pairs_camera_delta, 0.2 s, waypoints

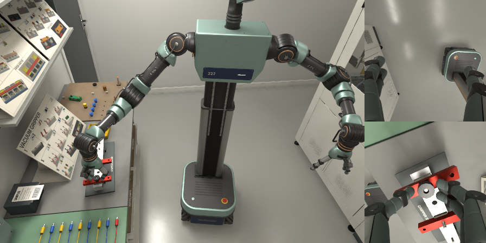R -401 260 1128, -6 73 68, -99 -15 7, 35, tips 0 -27 145, 12 26 146, -12 26 147. L 691 221 1127, -1 75 67, -100 -6 5, 126, tips 0 75 145, 12 -74 147, -12 -74 147. Base. Camera 1046, 1 -75 -66

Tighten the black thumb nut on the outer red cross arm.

R: position x=+0 y=-1 z=+1 rotation rx=+0.3 ry=-22.0 rz=-19.6 grip=-2 thumb thumb_x=+0 thumb_y=+1 thumb_z=+0 index index_x=+0 index_y=-2 index_z=+0 middle middle_x=+0 middle_y=-3 middle_z=+0 | L: position x=+0 y=+0 z=+0 rotation rx=+0.0 ry=+0.0 rz=+0.0 | base forward=+0 left=+0 turn_left=+0.0
